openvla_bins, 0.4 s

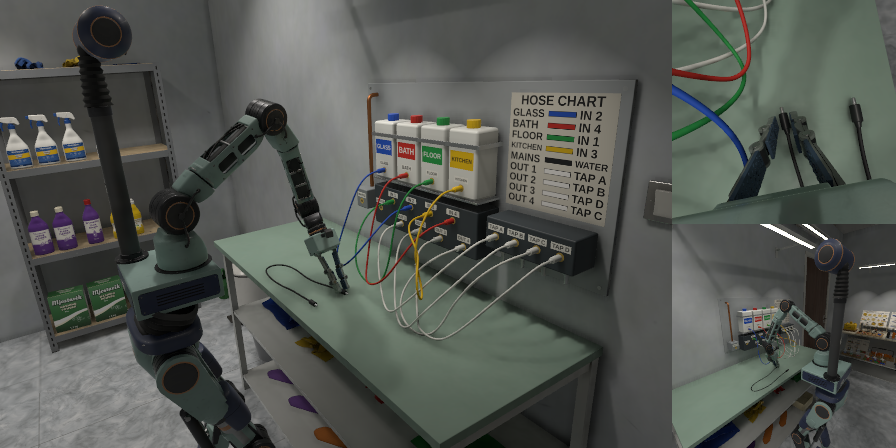R 14 199 1515, 39 92 -7, -73 26 -63, 23. Base. Camera 700, -6 -95 -32

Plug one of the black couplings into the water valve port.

128 129 128 128 128 128 27 128 128 128
